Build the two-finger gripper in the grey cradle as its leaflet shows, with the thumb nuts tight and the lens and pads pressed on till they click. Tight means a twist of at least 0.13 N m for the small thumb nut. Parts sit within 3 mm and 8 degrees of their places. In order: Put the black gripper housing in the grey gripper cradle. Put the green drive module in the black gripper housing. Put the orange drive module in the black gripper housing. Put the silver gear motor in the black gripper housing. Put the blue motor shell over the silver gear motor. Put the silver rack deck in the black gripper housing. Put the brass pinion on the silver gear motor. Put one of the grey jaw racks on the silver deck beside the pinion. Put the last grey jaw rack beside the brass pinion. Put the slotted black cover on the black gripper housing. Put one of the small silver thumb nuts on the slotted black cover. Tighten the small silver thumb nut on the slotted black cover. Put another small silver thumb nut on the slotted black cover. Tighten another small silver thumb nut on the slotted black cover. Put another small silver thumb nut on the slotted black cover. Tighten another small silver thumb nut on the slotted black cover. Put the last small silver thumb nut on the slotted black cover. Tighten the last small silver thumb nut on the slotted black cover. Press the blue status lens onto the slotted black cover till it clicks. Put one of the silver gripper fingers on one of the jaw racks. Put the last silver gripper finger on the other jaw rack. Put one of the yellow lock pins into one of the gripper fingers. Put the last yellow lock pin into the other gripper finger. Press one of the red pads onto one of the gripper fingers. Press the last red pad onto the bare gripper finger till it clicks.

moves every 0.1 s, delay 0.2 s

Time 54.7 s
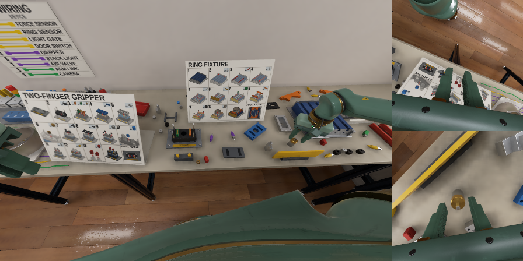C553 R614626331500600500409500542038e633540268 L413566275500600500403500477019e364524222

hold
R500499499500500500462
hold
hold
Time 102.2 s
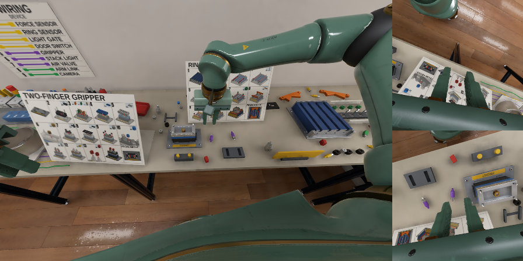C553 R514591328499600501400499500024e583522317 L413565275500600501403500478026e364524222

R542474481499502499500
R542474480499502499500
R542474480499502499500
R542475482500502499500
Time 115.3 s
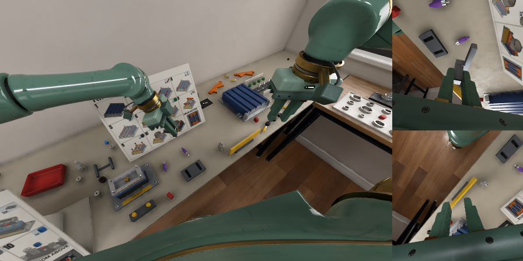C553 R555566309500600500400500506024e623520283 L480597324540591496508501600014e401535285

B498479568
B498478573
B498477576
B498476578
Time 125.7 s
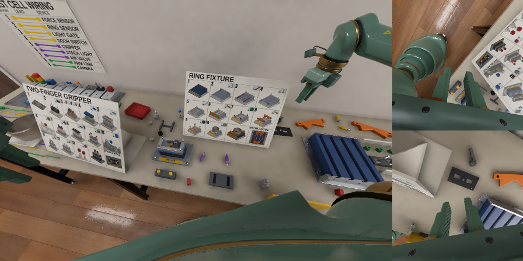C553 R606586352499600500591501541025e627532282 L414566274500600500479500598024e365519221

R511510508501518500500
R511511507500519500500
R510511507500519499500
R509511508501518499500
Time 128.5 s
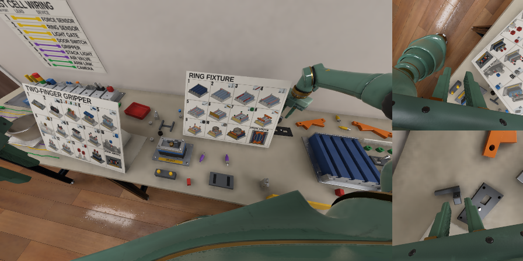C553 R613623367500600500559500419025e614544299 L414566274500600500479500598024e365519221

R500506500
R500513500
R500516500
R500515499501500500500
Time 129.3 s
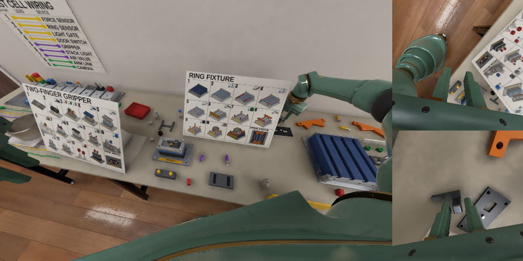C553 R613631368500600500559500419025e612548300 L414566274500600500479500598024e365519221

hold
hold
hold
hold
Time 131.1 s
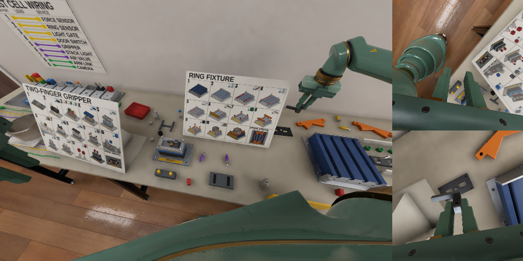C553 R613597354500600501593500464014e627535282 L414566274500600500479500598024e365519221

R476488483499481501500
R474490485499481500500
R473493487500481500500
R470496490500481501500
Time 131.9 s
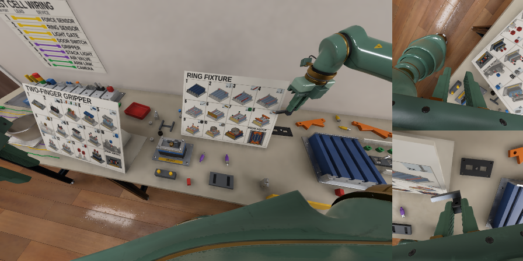C553 R592589342500600500598500521014e628535279 L414566274500600500479500598024e365519221

R469499493500482501500e494496512
R469499493500482501500e493495513
R468499493500481500500e490495515
R468499492499481500500e490495516
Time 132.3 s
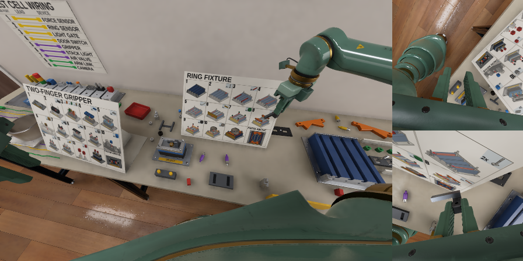C553 R578589339500600500588500548014e626532284 L414567275500600500479500598024e365519222

R469499493500481500500e488494516
R469499493500482501500e487494516
R471499493500483501500
R482499496500489500500
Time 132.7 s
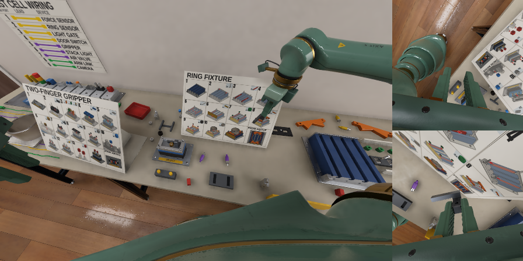C553 R564589336501600500570499571014e621530291 L414566274500600500479500598024e365519221

hold
hold
hold
R487499497500492501500
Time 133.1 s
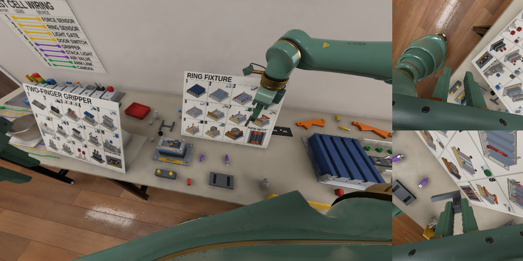C553 R556589334501600500558499582014e617528296 L414566274500600500479500598024e365519221

R473499494500484500500
R468499493500481500500
R468499493500481500500
R469499493500481501500
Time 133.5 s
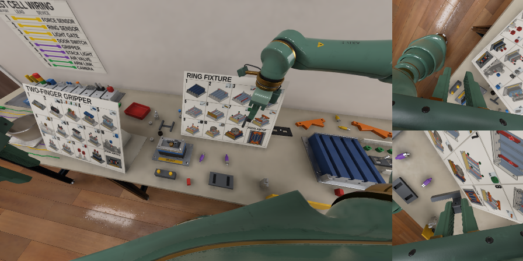C553 R550589333500600500548500588014e614528299 L414566274500600500479500598024e364519221

R469499494500482501500
R468500495500482500500
R468500496500481500500
R468500496500481501500
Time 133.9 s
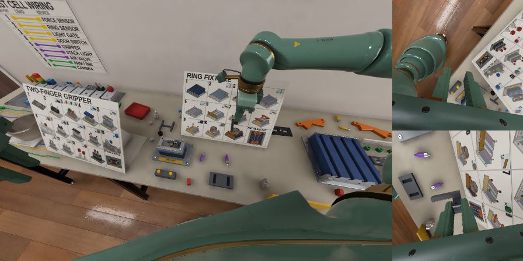C553 R536589331500600500521500598014e604526307 L414566275500600500479500598024e365519221

R469500496500482501500
R469500497500481500500
R468500497500481500500
R468501496500481500500
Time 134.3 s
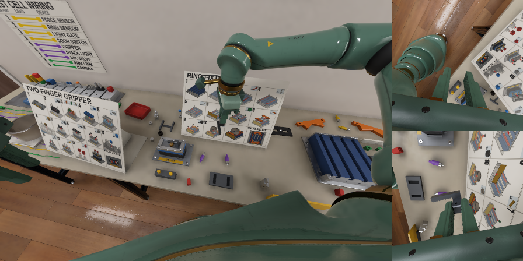C553 R522589329500600500492500600014e592524314 L414566274500600500479500598024e365519221

R468501496500482500500
R469500497500482501500
R469500497500481501500
R468500496500481501500
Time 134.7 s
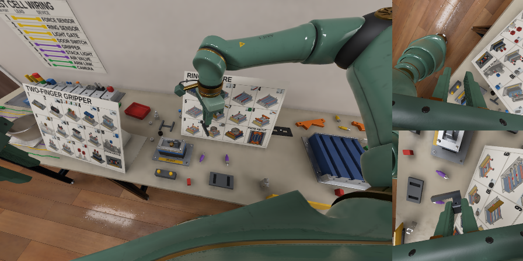C553 R508590328501600500464500593014e579523319 L414566274500600500479500598024e365519221

R468501496501482500500
R468501496501481500500
R469500497500481500500
R469500497500482501500
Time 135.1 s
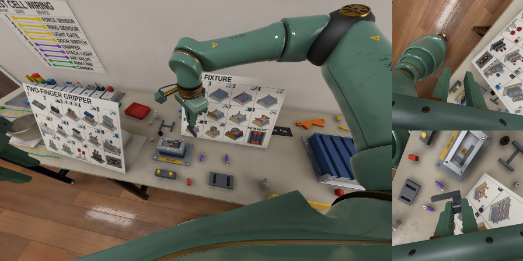C553 R494590326500600500439500579014e565523321 L414566274500600500479500598024e365519221

R470502497500482501500
R472505496500481500500
R474509496500481500500
R478514496501481500500
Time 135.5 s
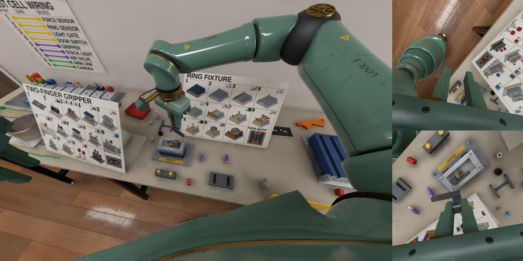C553 R480591325500600500419500559014e551523321 L414566274500600500479500598024e365519221

R482518497501482501500
R486521497500483501500
R489521497500485500500
R494512497500491500500
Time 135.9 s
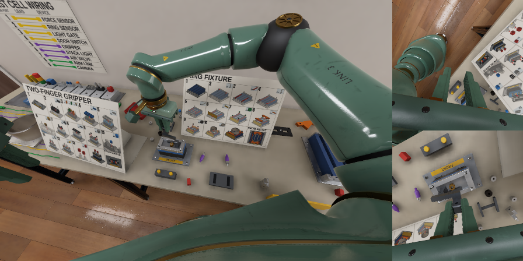C553 R470597324500600500406500533014e541526320 L414566275500600500479500598024e365519221

R498503499
hold
hold
R501499499
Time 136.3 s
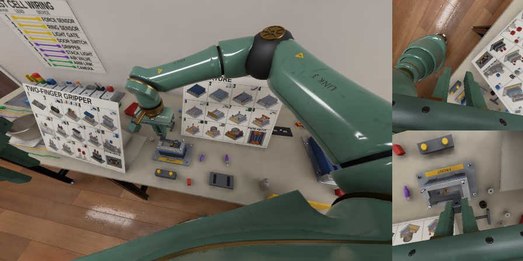C553 R466603323500600500402500519014e537530320 L414566274500600500479500598024e365519221

R501501499
R501503499
R501503499
R501502499
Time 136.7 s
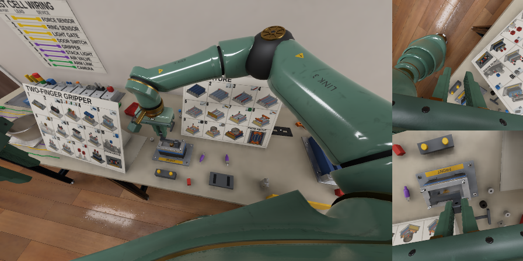C553 R467603323500600500402500519014e537530320 L414566274500600500479500598024e365519221

R501503499
R500504499
R500505499
R500505500
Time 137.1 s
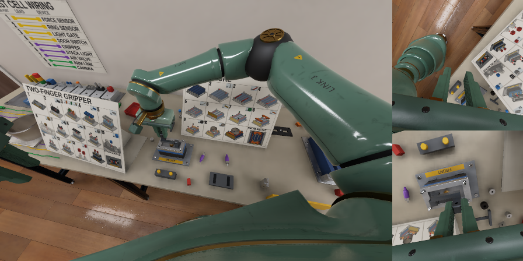C553 R467605323500600500402500519014e537531320 L414566274500600500479500598024e365519221

R500505500
R501504499
R501504499
R501504500
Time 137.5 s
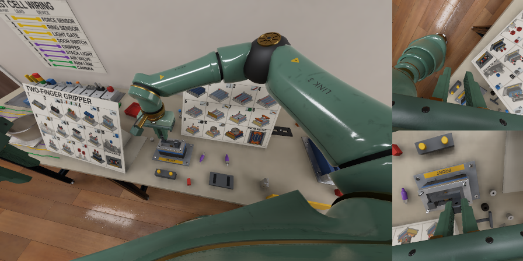C553 R467608323500600500402500519014e537532320 L414566274500600500479500598024e365519221

R500505500
R500505500
R500504499
R500503499
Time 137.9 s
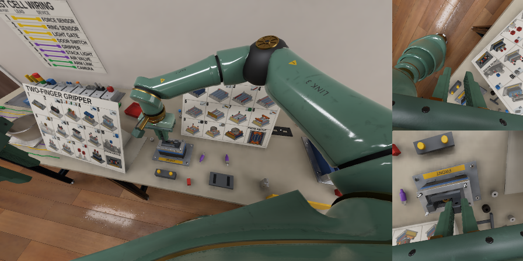C553 R467610323500600500402500519014e537534320 L414566274500600500479500598024e365519221

R500503499
hold
R500500500
R501501500
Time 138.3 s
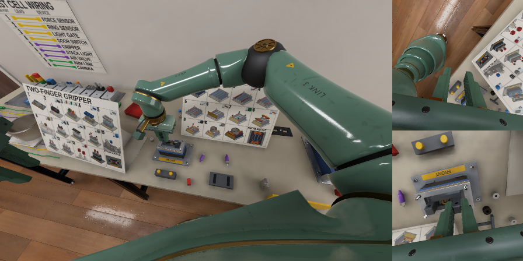C553 R467612322500600500402500519014e536535320 L414566274500600500479500598024e365519221

R501501501
R501502501
hold
R500499500500500500500
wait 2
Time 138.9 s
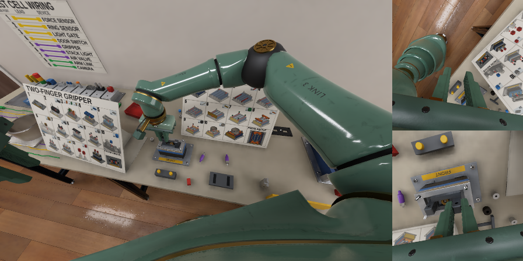C553 R467612323500600499402500519014e536535320 L414566275500600500479500598024e365519222

hold
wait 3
R501500500501500500500
hold
hold
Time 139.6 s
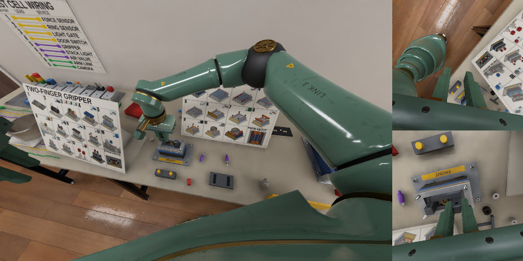C553 R467612322500600499402500519014e536535320 L414566274500600500479500598024e365519221

R500500501
hold
R501500501
R501500500
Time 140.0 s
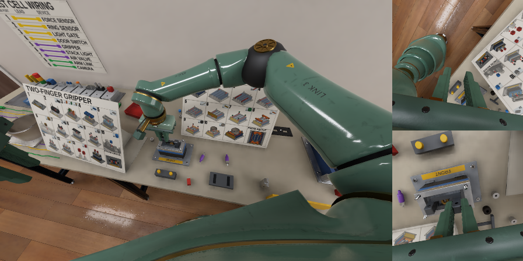C553 R467612323500600500402500519014e536535320 L414566275500600500479500598024e365519221

R500501499
hold
R500502499
R500504499500500500500
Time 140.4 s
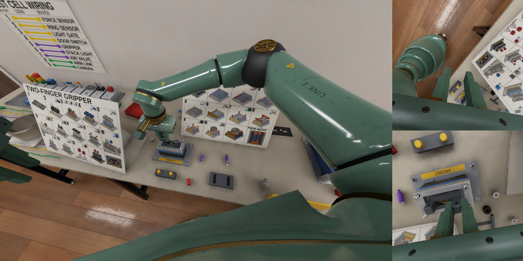C553 R467612323500600500402500519014e536535320 L414566275500600500479500598024e365519221

R500506499
R500499500
hold
hold
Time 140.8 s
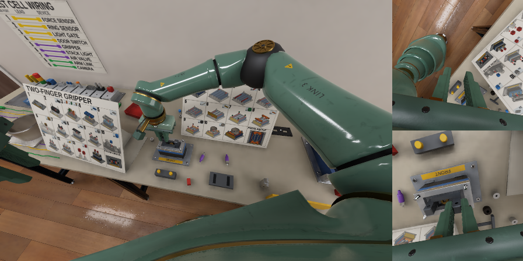C553 R467612323501600500402501519014e536535320 L414566275500600500479500598024e365519222

hold
hold
hold
hold
R501498499
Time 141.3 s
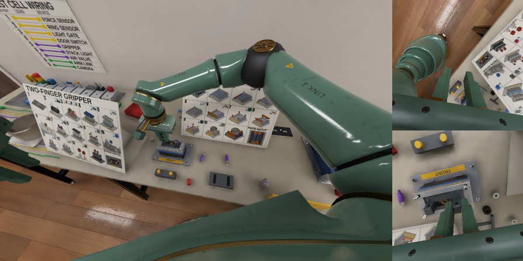C553 R467612323500600500402500519014e536535320 L414566274500600500479500598024e365519221

R501497499
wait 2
R500500499
R500501499
hold
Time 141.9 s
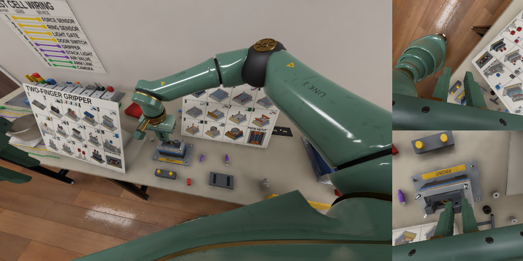C553 R467612323500600500402500519014e536535320 L414566274500600500479500598024e365519221

R500500500
R500500500
R500500500
R501500501
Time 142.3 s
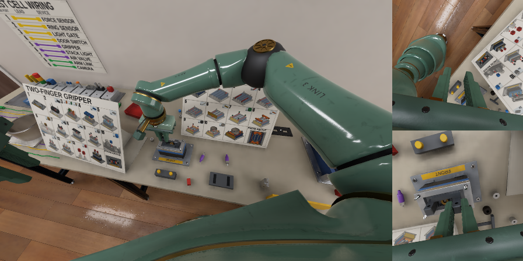C553 R467612323500600500402500519014e536535320 L414566274500600500479500598024e365519221

hold
R500501499
R500502499
R500503499
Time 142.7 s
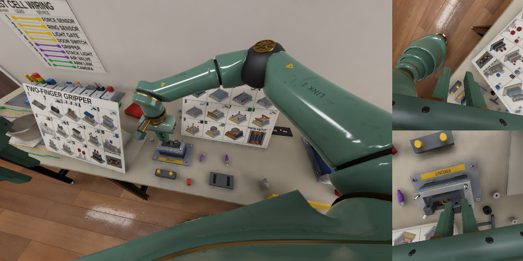C553 R467613323500600500402500519014e536535320 L414566274500600500479500598024e365519221

R501504499
R501505499
R500505500
R500504500
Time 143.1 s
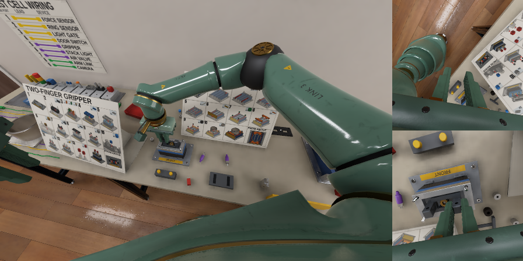C553 R467614323500600500402500519014e536536320 L414566274500600500479500598024e365519221

R500499499
hold
hold
hold
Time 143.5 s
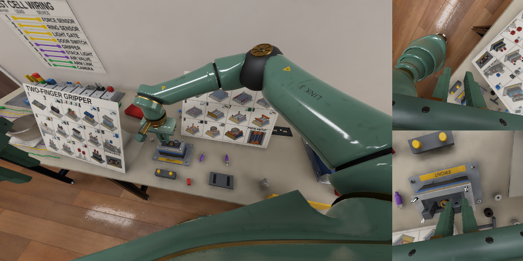C553 R467615323500600500402500519014e536537320 L414566274500600500479500598024e365519221

hold
hold
R500500500500500500515
R500500500500500500510
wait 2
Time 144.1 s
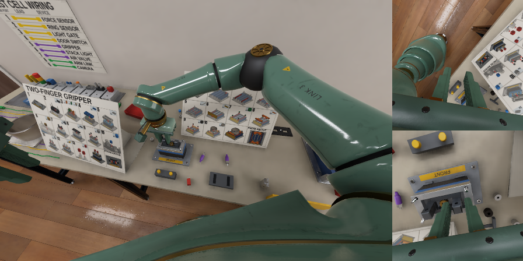C553 R467615323500600500402500519029e536537320 L414566274500600500479500598024e365519221

R501498500
R501489500
R502479500
R509475501500503500500
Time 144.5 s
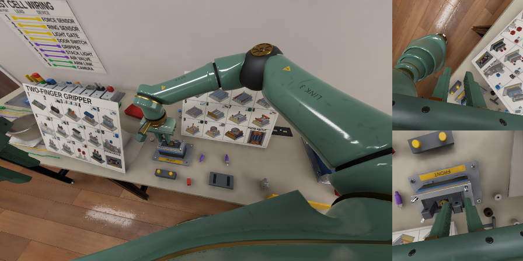C553 R467614323500600500402500519024e536537320 L414566274500600500479500598024e365519221

R519476502500507500505
R535482505500511500500
R547489507499514500504
R553493507499515500500
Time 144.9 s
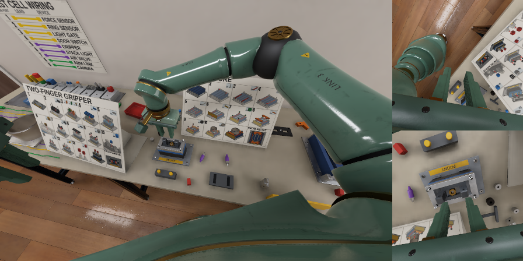C553 R471605323500600501403500524029e541530321 L414566275500600500479500598024e365519221

R553494507500516500503
R553494507500516499500
R553494508499516499503
R553494508499516499500
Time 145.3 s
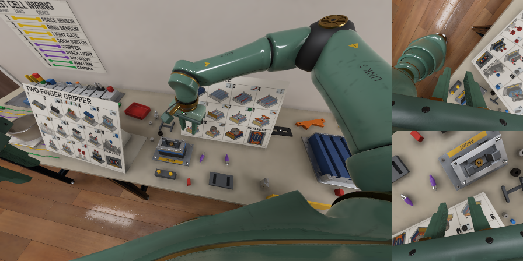C553 R495601327499600501412499548036e563526322 L414566274500600500479500598024e365519221

R554495507500515499504
R554495506500515500500
R554496505500516500503
R554497505500516499500
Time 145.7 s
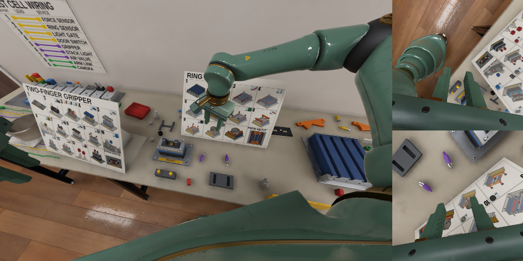C553 R519598330500600501426499567043e585525317 L414566274500600500479500598024e365519221

R553498505499516499503
R554499505499516499500
R554499505500516499504
R554498505500515499500
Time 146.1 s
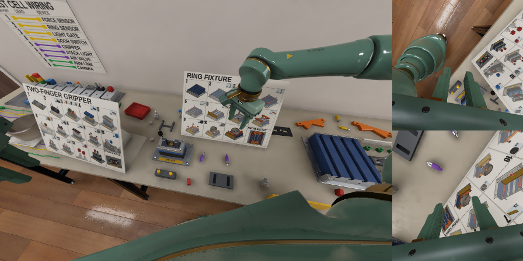C553 R542597332499600500444500583049e605526306 L414566274500600500479500598024e365519221

R554498505500515499503
R554499506500516499500
R554501508500516499504
R552505513500516499500
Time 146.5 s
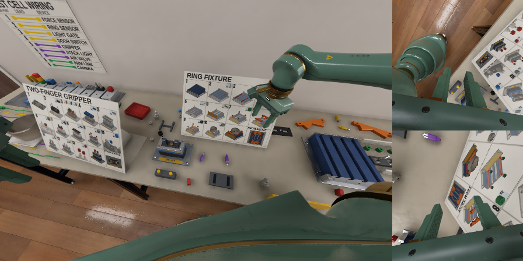C553 R565596335499600500465499594056e620529291 L414566275500600500479500598024e365519221

R550509518499516499503
R548513523500516499500
R546518525500516499504
R542524525500516499500
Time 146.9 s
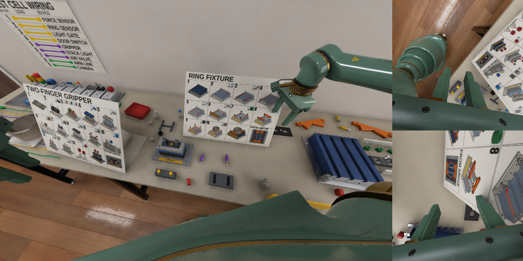C553 R587598341499600500488500599062e627534281 L414566275500600500479500598024e365519222

R538529523499516498500
R527529518499513499500
R516526511500509499500e493501513
R508516506500505499500
